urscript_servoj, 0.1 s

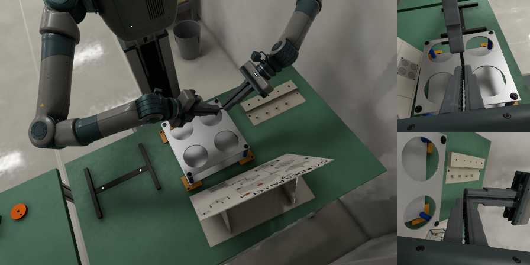R joints 63 32 -69 113 -94 53 -109, 538 72 216, 1 80 -60, 0 60 80, 4. L joints 70 58 -81 113 -63 46 -54, 532 121 195, 0 -81 -59, -100 1 0, 5. Torso joints 800. Base. Camera 1015 -159 1013, -46 15 -87, 44 90 -7
servoj([1.0945, 0.5671, -1.1971, 1.9767, -1.6350, 0.9184, -1.9093]) # right
rq_move(246) # right
servoj([1.2151, 1.0112, -1.4221, 1.9795, -1.0996, 0.7967, -0.9386]) # left
rq_move(246) # left
set_torso([0.800])
set_base([0.000, 0.000, 0.0000])

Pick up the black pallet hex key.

servoj([1.0952, 0.5667, -1.1973, 1.9765, -1.6340, 0.9197, -1.9095]) # right
rq_move(255) # right
servoj([1.2142, 1.0114, -1.4210, 1.9776, -1.0966, 0.7982, -0.9413]) # left
rq_move(208) # left
set_base([0.000, 0.000, -0.0001])
